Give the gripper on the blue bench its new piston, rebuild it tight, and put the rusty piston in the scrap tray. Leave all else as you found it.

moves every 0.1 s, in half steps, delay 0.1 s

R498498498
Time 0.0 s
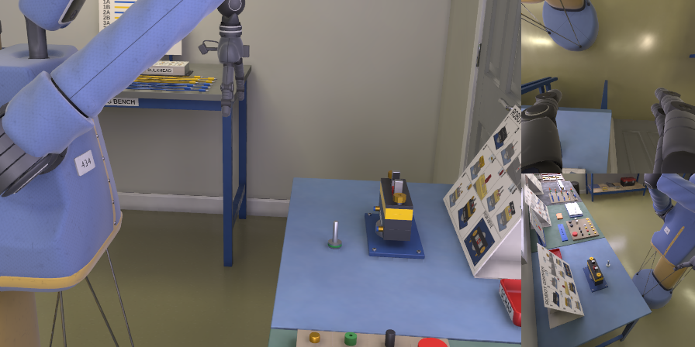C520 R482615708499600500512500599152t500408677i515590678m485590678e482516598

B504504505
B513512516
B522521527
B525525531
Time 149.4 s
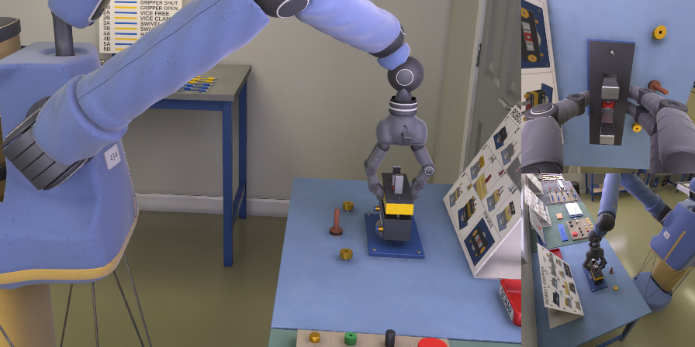C520 R577642611500600499401500512052t500463676i515537678m485537678e503520534

Re504504504
R496490502
R493492505
R494492505
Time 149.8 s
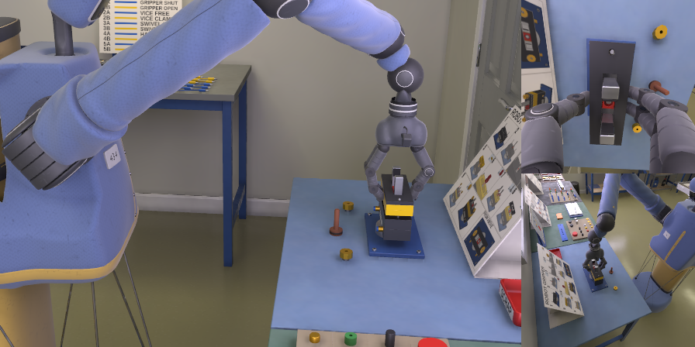C520 R577642611500600499401500512052t500463676i515537678m485537678e504521534

R500492502
hold
R498494500
R496498502
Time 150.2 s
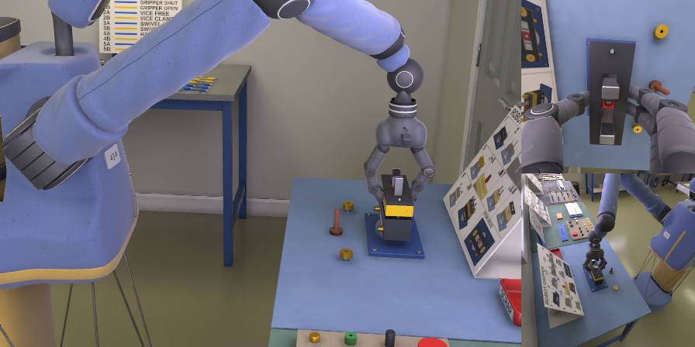C520 R577643611500600499401500512052t500463676i515537678m485537678e504521534

R498500502
R498500502
R498500502
hold
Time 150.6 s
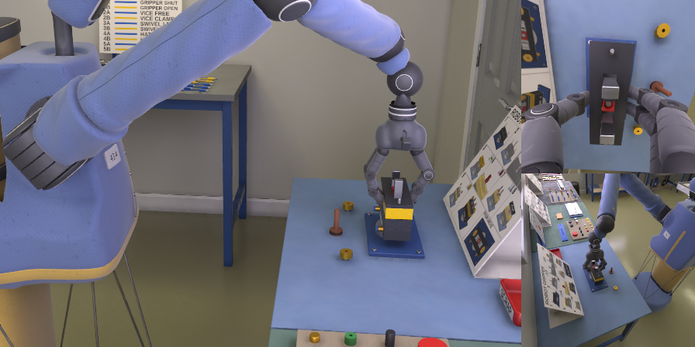C520 R577645611500600499401500512052t500463676i515537678m485537678e505522534

hold
R498500502t500519495i500484496m500485497
Rt500506499i500494499m500495499
Rt500499500i500501500m500501500
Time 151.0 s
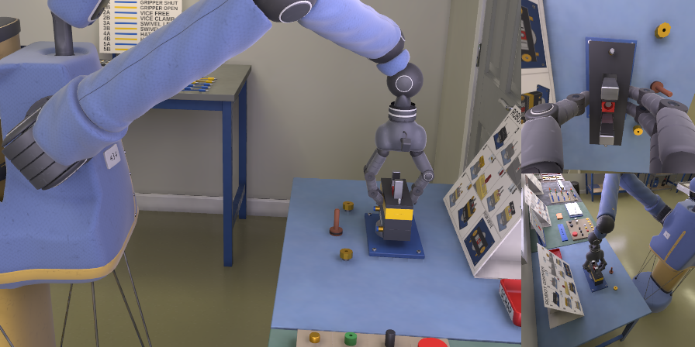C520 R577645611500600500401500512052t500462676i515537678m485537678e505522534

Rt500498500i500502500m500502500
Rt500497500i500503500m500503500
Rt500497500i500504500m500504500
Rt500495500i500506500m500506500
Ri500504500m500504500
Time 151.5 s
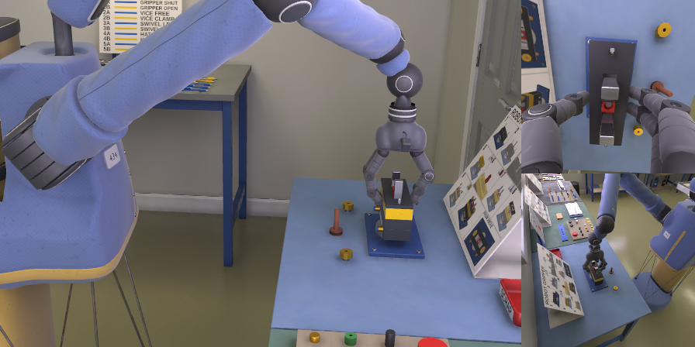C520 R577645611500600499401500512061t500458677i515541678m485541678e505522534

Rm500502500
hold
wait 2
R498490502
R498482502
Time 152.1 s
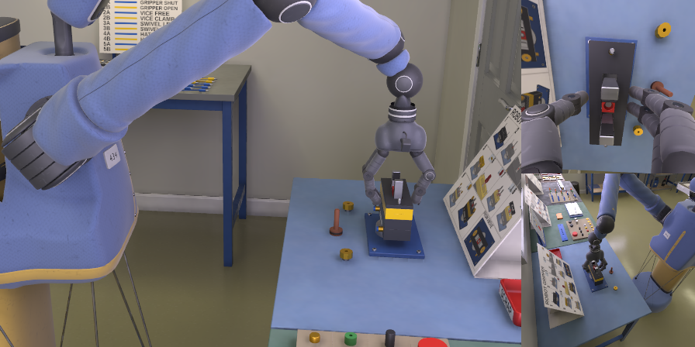C520 R577645611500600499401500512067t500455677i515544678m485544678e505522534

R496472502e493486507
R496466502
R496452502
R498444502t500504500i500496500m500496500
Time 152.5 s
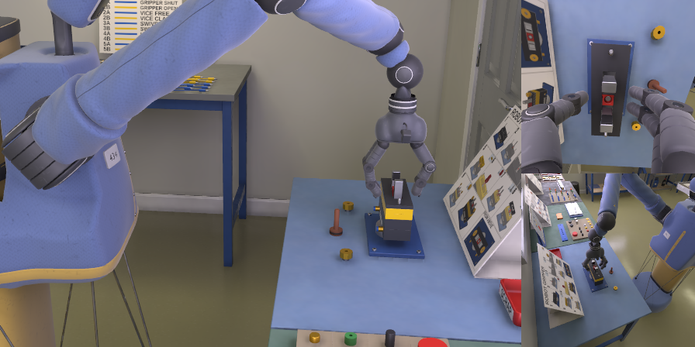C520 R577638611500600499401500512067t500455677i515544678m485544678e502518535

R495436507500498500500t500512500i500488500m500488500
R490436517500494500500t500512500i500488500
R477448543500486500500t500512500i500487500m500488500
R464472569498478500500t500502499i500497499m500498500e493478545
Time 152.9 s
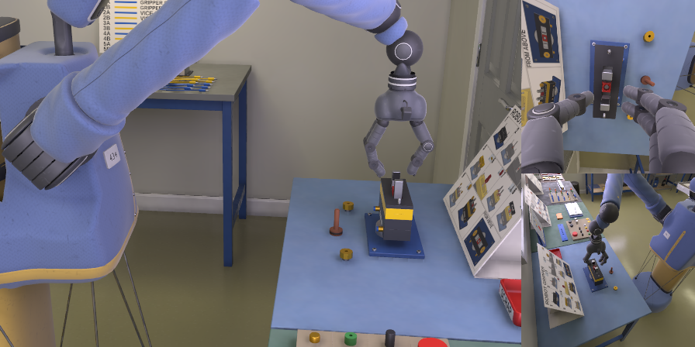C520 R576627614501600500400501509045t500466677i515533678m485534678e499513536

R457506579498474500500t500510498i500492498m500493499e506492550
R457532583500472502500t500504500i500496500m500495500e517508542
R460550575502474502500e524520535
R462558571502476500500t500504499i500497499m500496499
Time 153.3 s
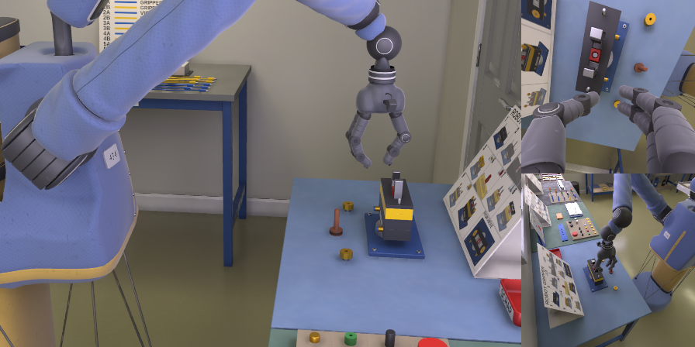C520 R566631632500600499401500487031t500473676i515526678m485526678e500512547

R463564567502478500500t500514496i500489497m500489497
R467566562502480500500t500499500i500500501m500500501
R468574556502480500500t500495502i500503501
R473576547500484500500m500505502
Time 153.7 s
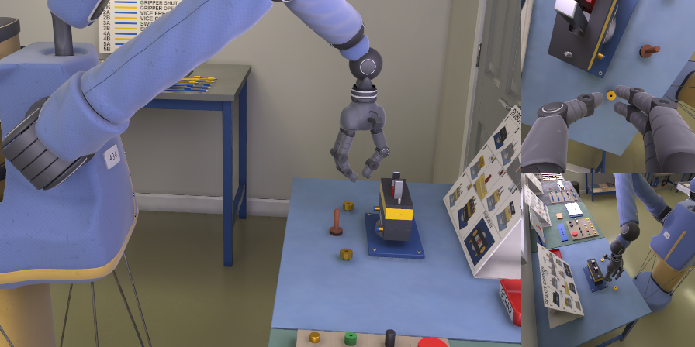C520 R559646645500600500404500472025t500476675i515523678m485523678e506518555

R482566532500488500500t500497501e529536527
R488550519e522528516
R495524507e512516503
R496508502
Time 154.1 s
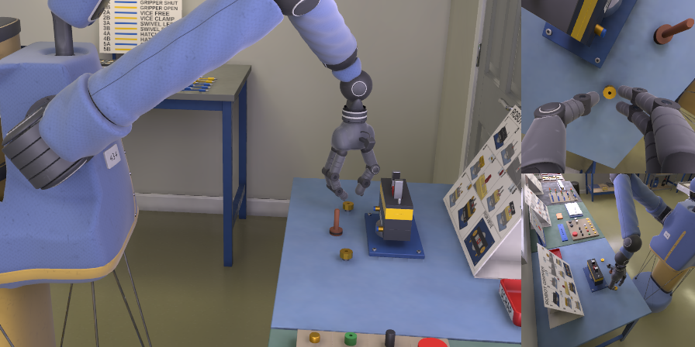C520 R557657649500600500406500467029t500473676i515525678m485525678e510523559

hold
hold
hold
R498514502
R498530502
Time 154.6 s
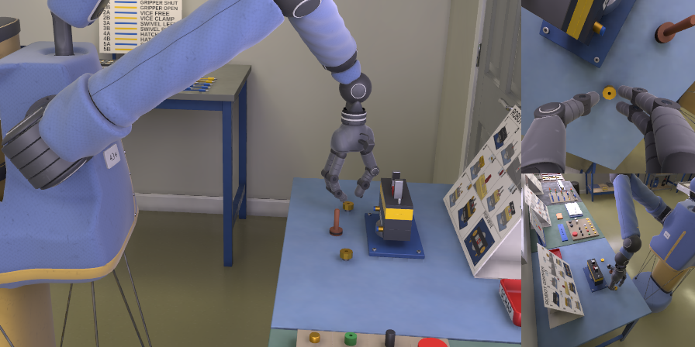C520 R557658649500600500406500467030t500473676i515525678m485525678e511524559

R498530502
R498518502
R496510502
R496506502
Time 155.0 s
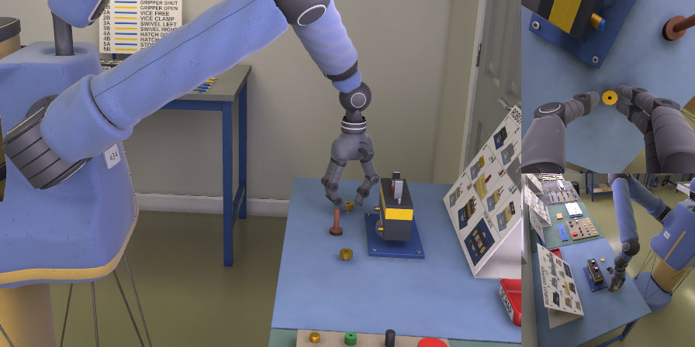C520 R557663649500600500406500467030t500473676i515525678m485525678e513527559

R498502502
hold
Rt500504500i500497500m500495500
Rt500505500i500496500m500494500
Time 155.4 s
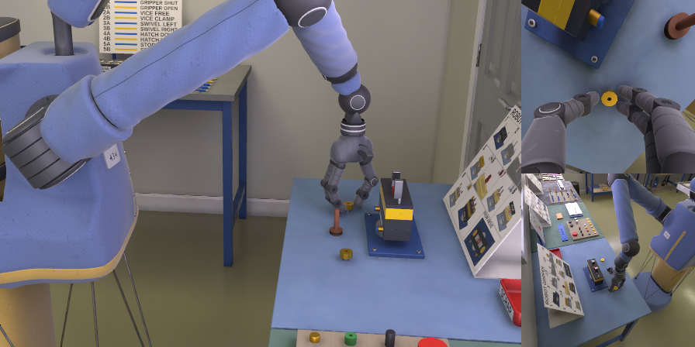C520 R557665649500600500406500467029t500473676i515525678m485525678e513528560

hold
Rt500505500i500496500m500494499
Rt500505500i500496500m500494499
Rt500499500i500496500m500499500
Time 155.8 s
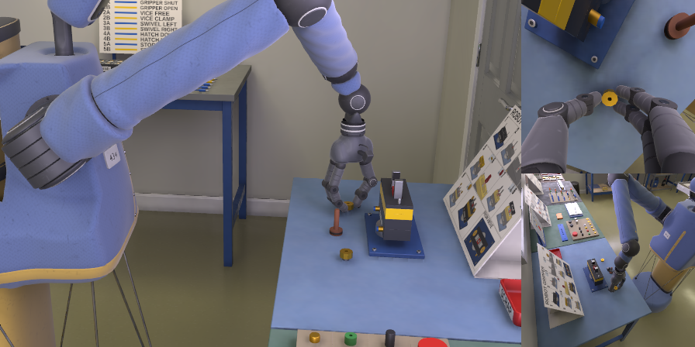C520 R557665649500600500406500467019t500479677i515521678m485519678e513528560

Rt500503499i500499500m500498500
Rt500508497i500496498m500495498
Rt500512496i500494498m500492497
Rt500508497i500495498m500494497
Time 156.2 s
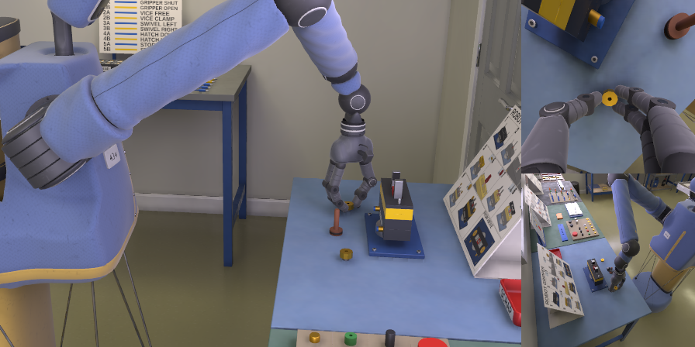C520 R557665649500600500406500467017t500480677i515520678m485518678e513528560

Rt500508497i500494498m500493497
Rm500493498
hold
hold
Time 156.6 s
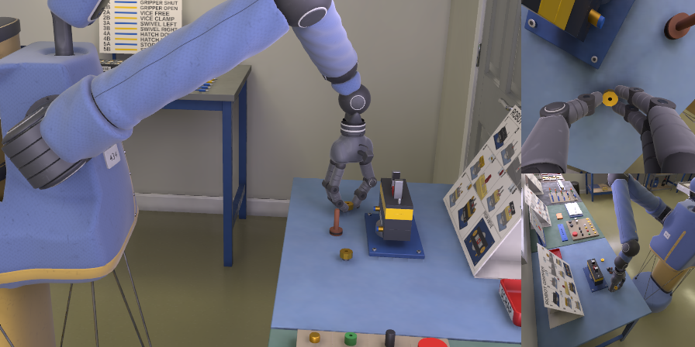C520 R557665649500600500406500467016t500480676i515520678m485518678e513528560

R498494502
R498490502
R498486500
R498480500
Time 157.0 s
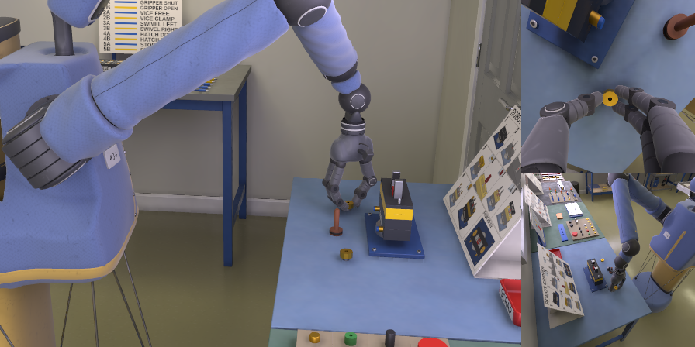C520 R557663649500600500406500467016t500480676i515520678m485518678e513527559

R502458500
R506432497e477466493
R517412486e469456490
R527406473e466456486
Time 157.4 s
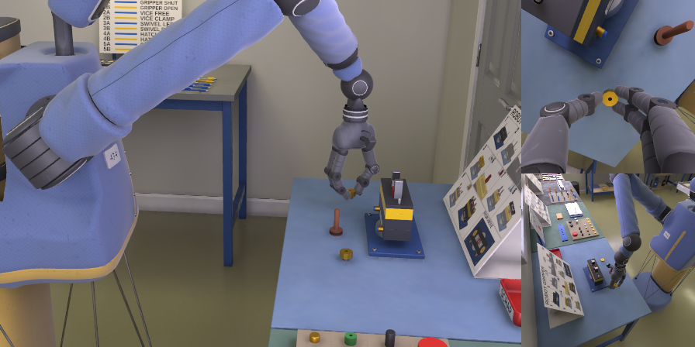C520 R559651648500600500406500467016t500480676i515520678m485518678e508520557

R544410461t500509497i500493498m500491497e470464485
R555420453t500511496i500492497e475470489
R565436448m500490496
R568448444
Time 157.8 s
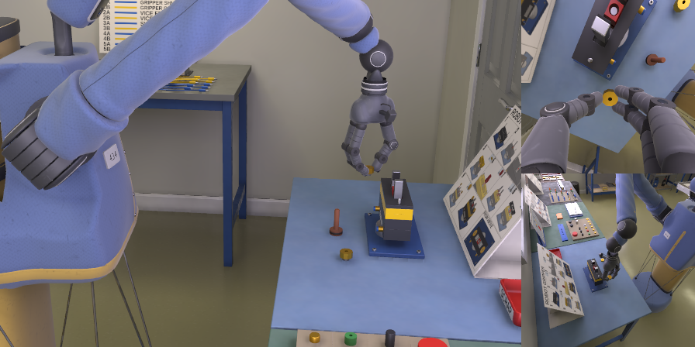C520 R568636639500600501406500467016t500480676i515520678m485518678e503514554

R559462449498500498500
R540476463
R520488482
hold
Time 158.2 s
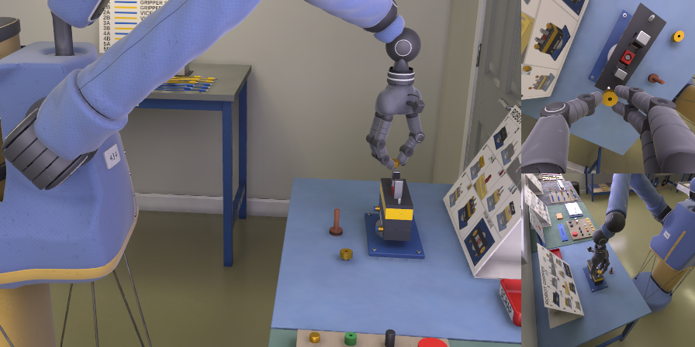C520 R580629629500600500406500467016t500480676i515520677m485517678e501512553

hold
hold
R498510502
R498520502498500502500
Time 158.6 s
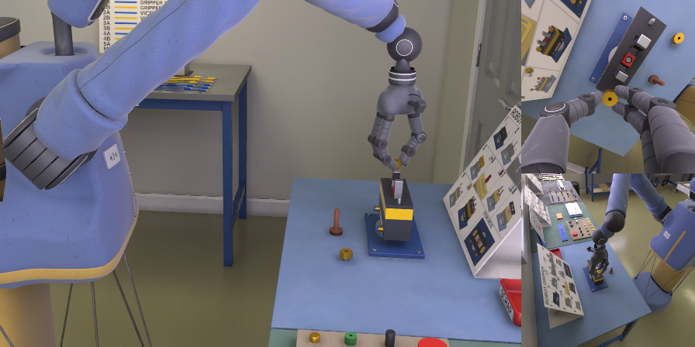C520 R580629629501600500406500467016t500480676i515520677m485517678e501512553

R498518502
R498510504
R496508502
R496508502
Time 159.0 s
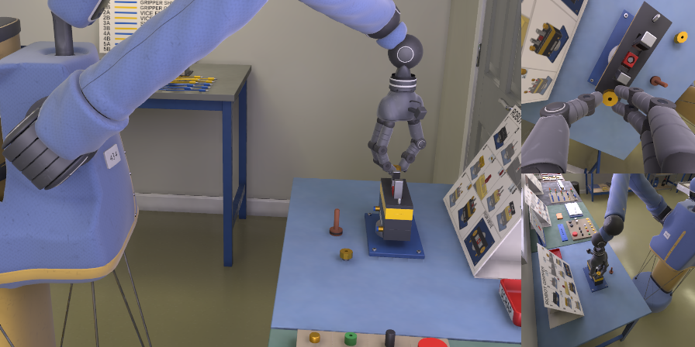C520 R580633630499600499406499467016t500480676i515520677m485517678e503514554

R498510502
R498510502
R498506502
hold
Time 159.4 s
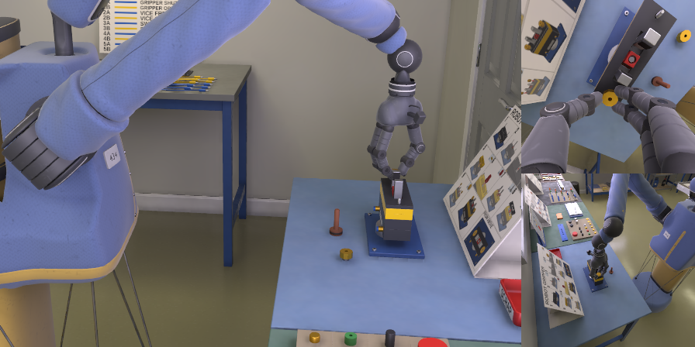C520 R580636630499600499406499467016t500480676i515520677m485517678e504515554

hold
R498500500500544500500t500506498i500496499m500495499
R500500498500586500500t500501500i500500501m500500501
R500500498500602500500t500501500i500499500m500499500
R498500498500604498500t500501500i500499500
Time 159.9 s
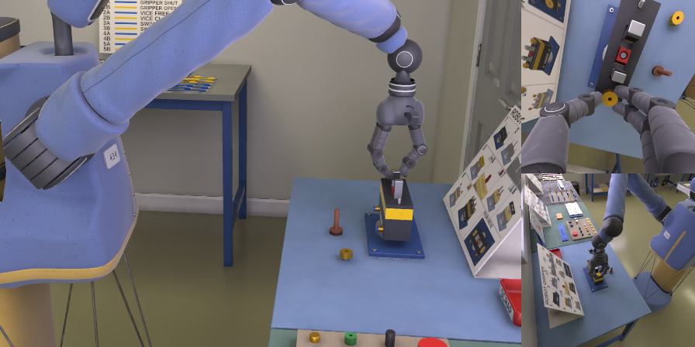C520 R580635629499600500400499496017t500480677i515520678m485518678e506518551

R496500500500604498500m500498499
R496498500500604500500
R498498500500586500500t500498499i500502499m500501499e513522494
R496496500500556500500i500503499e496494504
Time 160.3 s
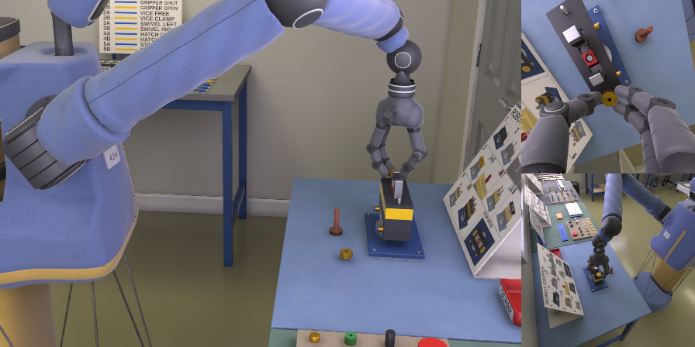C520 R580636629500600500431500573018t500479677i515520678m485519679e511527544

R496494502500508500500t500492499i500509499m500508499e489480511
R498496502500448500500t500487499i500514500m500514499e488476516
R500496502500408500500t500489500i500509501m500512500
R498498504500396500500t500494501m500506501
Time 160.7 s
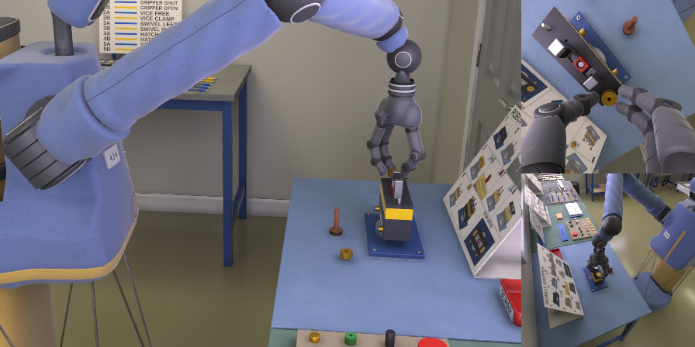C520 R580636629500600500424500565039t500468676i515531677m485529677e508522547

R498498504500396498500t500499501e481470524
R498498504500396498500
R498494504500418504500
R496492504499460512500
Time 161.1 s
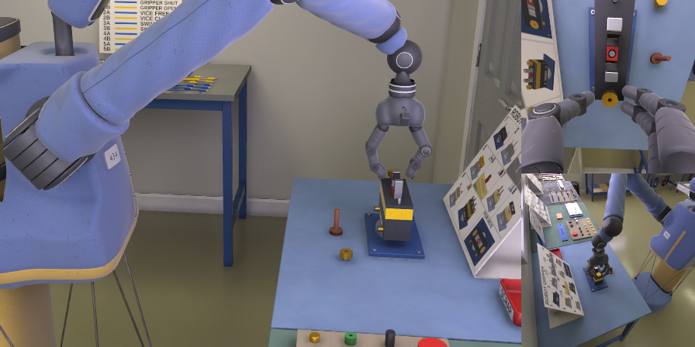C520 R580636629499600500400499495045t500466677i515533678m485533678e504515553

R490492517499490512500
R476496539
R456496539
R440496517e490490485
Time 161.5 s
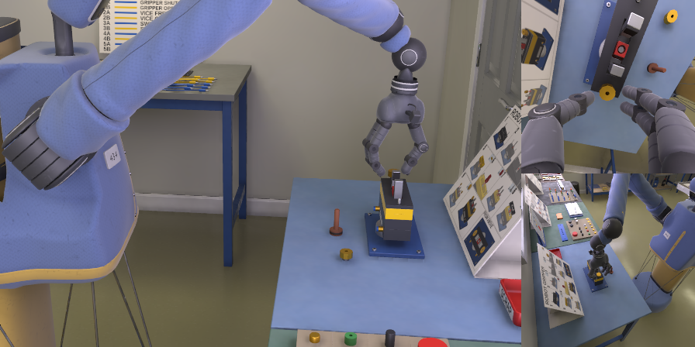C520 R578635633493600500401493485045t500466677i515533678m485533678e504515557

R451496494
R482498484
R513500486
R525500489
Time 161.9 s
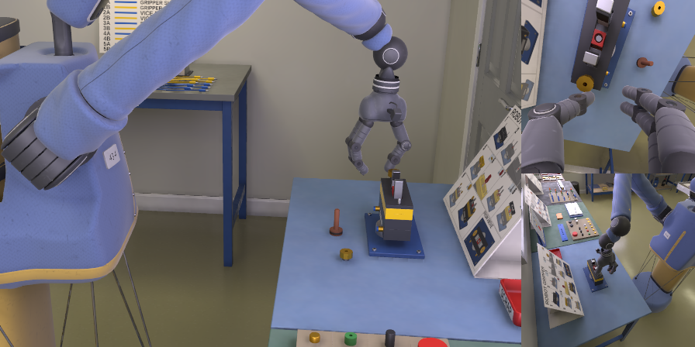C520 R569634633494600500401494485043t500467677i515533678m485533678e502513554

R524500481
R519498470t500495501
R508498461
R496500464
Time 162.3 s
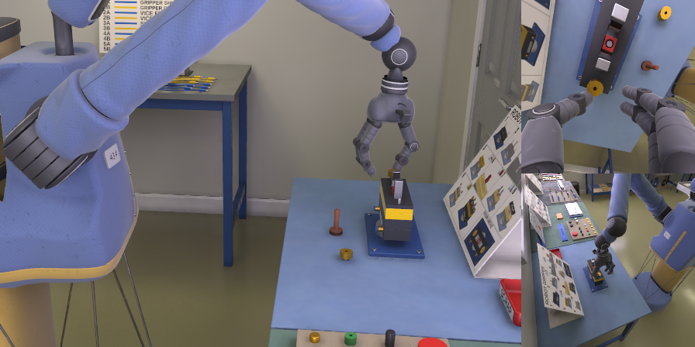C520 R574635631493600500402493484049t500461678i515533678m485533678e503514553

R494500468t500508499
R499498472t500511498
R515498490t500512498
R533498520t500510498
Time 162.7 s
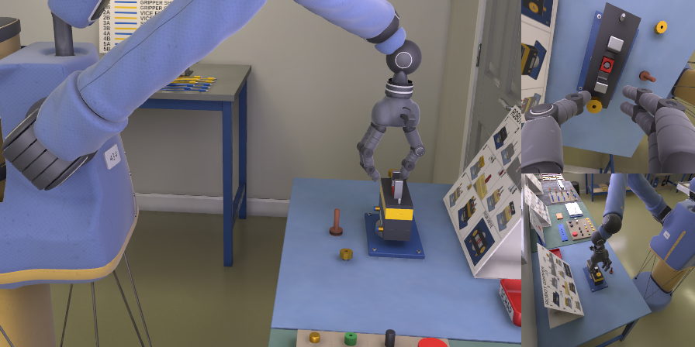C520 R575635623493600500401493485047t500463677i515533678m485533678e502514549

R524500550
R494498571t500499500e512506555
R460496557t500496501
R438494523
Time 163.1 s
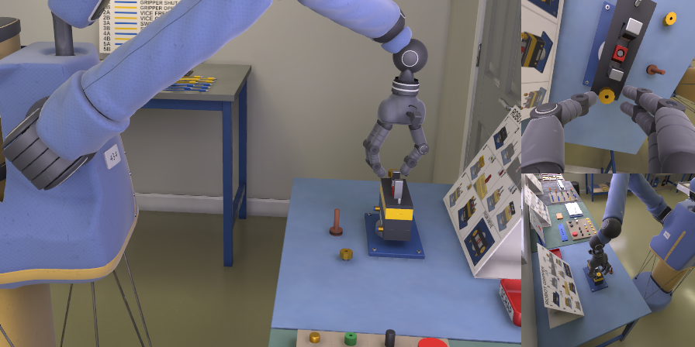C520 R577635634493600499401493485041t500469676i515533678m485533678e504514558

R449496494
R484498482
R510500485
R525500487
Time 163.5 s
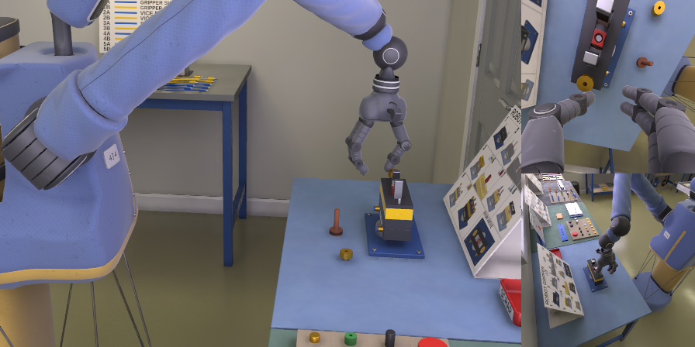C520 R569634634494600500401494485043t500468676i515533678m485533678e503514553

R524500481t500497501
R517500472t500497501
R506500463t500499500
R496500464t500504499
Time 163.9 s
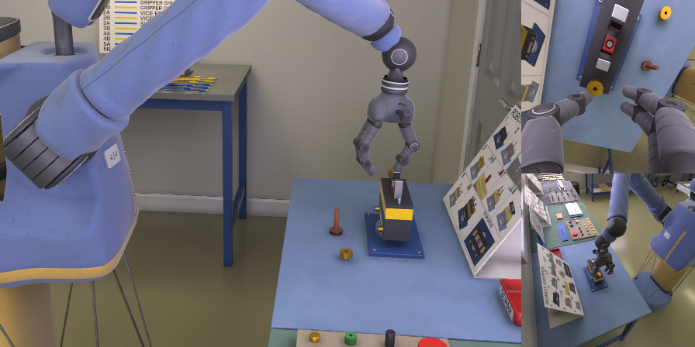C520 R574635630493600500402493484051t500459678i515533678m485533678e503514552

R494498468t500509498
R501498472t500512498
R515498490t500513498e506504513
R531498521t500510498
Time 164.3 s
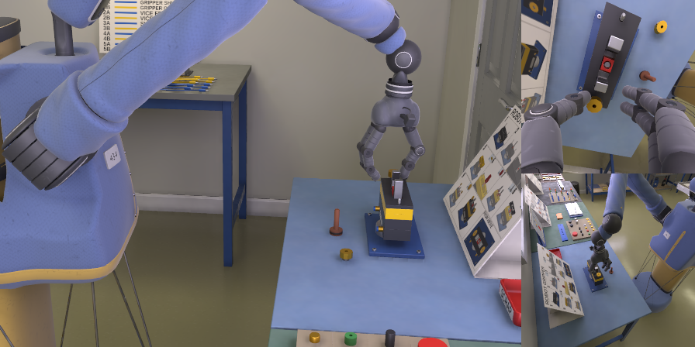C520 R575635623493600500401493485046t500464677i515533678m485533678e502514549

R524498550
R494500569t500499500
R460498557t500496501
R438496523
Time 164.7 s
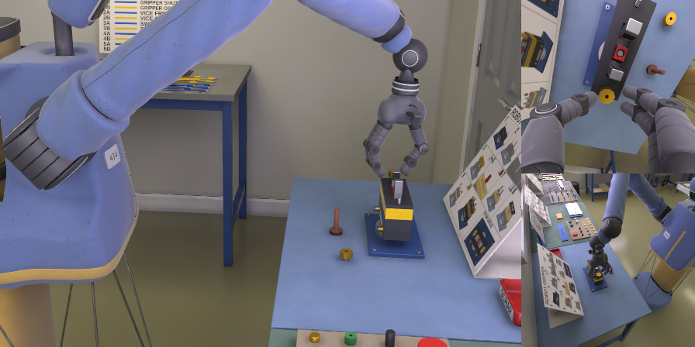C520 R578635632493600499401493485040t500470675i515533678m485533678e504515557

R449494494t500497501
R482498482
R511500487
R525500487
